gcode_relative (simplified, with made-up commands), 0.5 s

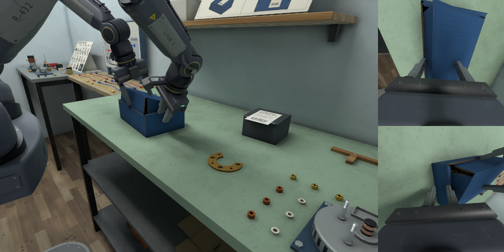R 509 -141 78, 1 56 -83, 1 83 56, 26. L 491 0 112, 26 -1 -96, 96 -1 26, 76. Base. Camera 171 -731 315, 55 74 -38, 80 -60 0

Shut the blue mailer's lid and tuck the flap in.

T1 G91 G1 X0.3 Y0.0 Z-0.2 A0.0 B0.0 C0.0 S25.0
T2 G91 G1 X-5.9 Y0.5 Z-21.7 A0.3 B11.4 C0.0 S74.6
